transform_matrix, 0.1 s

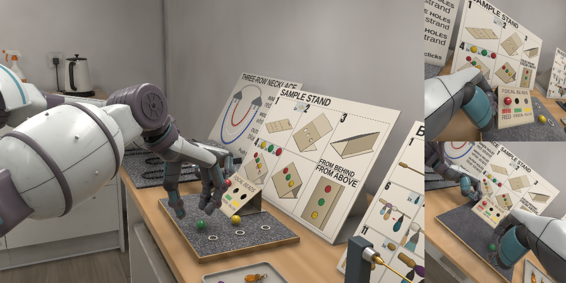R 748 10 69, 2 1 -100, 69 72 2, 36, tips 21 30 153, 30 86 155, 5 86 155. L 775 217 31, 48 -67 -57, -81 -58 0, 0, tips 30 -54 100, 26 -60 154, 8 -55 93. Base. Camera 977 -748 419, -23 94 -26, 97 24 0
right matrix: -0.724 0.689 0.024 0.748 0.689 0.725 0.008 0.010 -0.012 0.022 -1.000 0.069; gripper: 0.036; thumb: 0.021 0.030 0.153; index: 0.030 0.086 0.155; middle: 0.005 0.086 0.155
left matrix: 0.335 -0.811 0.480 0.775 -0.460 -0.585 -0.668 0.217 0.822 0.003 -0.569 0.031; gripper: 0.000; thumb: 0.030 -0.054 0.100; index: 0.026 -0.060 0.154; middle: 0.008 -0.055 0.093
base: 0.000 0.000 0.000

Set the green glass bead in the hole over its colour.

right matrix: -0.727 0.687 -0.001 0.748 0.687 0.726 -0.010 0.004 -0.006 -0.008 -1.000 0.068; gripper: 0.037; middle: 0.005 0.085 0.155
left matrix: 0.335 -0.811 0.479 0.775 -0.460 -0.585 -0.668 0.217 0.822 0.003 -0.570 0.030; thumb: 0.030 -0.055 0.099; index: 0.025 -0.059 0.153
